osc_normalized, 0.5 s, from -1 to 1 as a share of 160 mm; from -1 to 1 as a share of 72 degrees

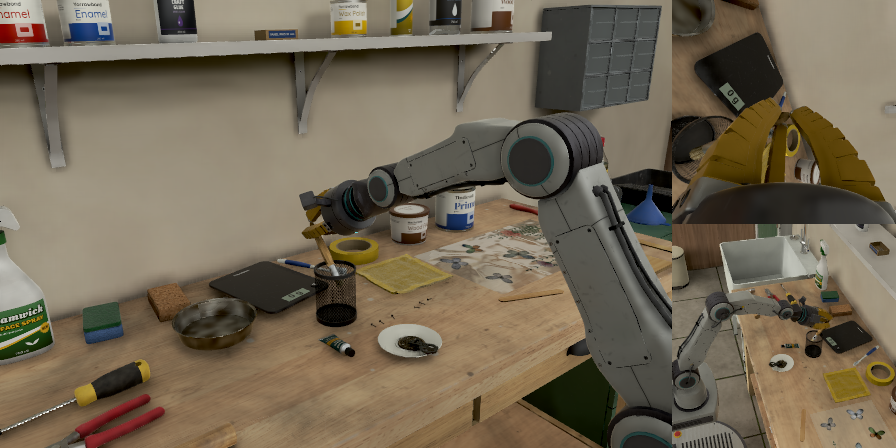R 698 48 172, 87 6 -49, 49 -6 87, 15. Camera -130 576 505, 78 -54 -32, -58 -81 -3

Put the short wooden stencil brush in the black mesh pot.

[-0.132, -0.013, -0.249, 0.010, -0.110, -0.001, 0.78]
